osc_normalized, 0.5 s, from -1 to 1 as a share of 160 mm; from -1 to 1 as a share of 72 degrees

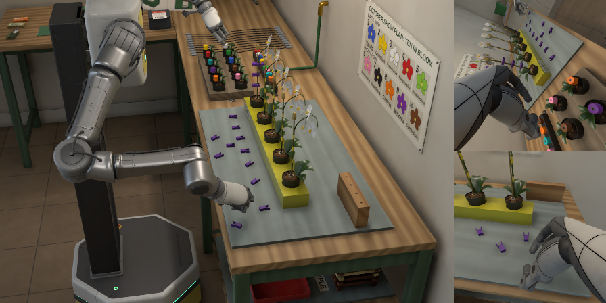R 357 -520 65, 3 50 -87, 98 -18 -6, 13, tips 16 30 122, 18 72 124, 7 47 81, -11 43 72. L 462 377 221, 50 4 -87, -8 100 0, 13, tips 16 -30 123, 18 -71 124, 7 -47 80, -11 -44 71. Base. Camera 133 -1901 1163, 12 83 -54, 99 -16 -2

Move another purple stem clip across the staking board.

[0.000, 0.067, -0.084, 0.028, -0.063, -0.453, 0.76, 0.000, 0.000, 0.000, 0.000, 0.000, 0.000, 0.000, 0.000, 0.000, 0.000, 0.000, 0.000, 0.000, 0.002, -0.001, 0.000, 0.000, 0.000, 0.76, 0.000, 0.000, 0.000, 0.000, 0.000, 0.000, 0.000, 0.000, 0.000, 0.000, 0.000, 0.000, 0.000, 0.000, 0.000]
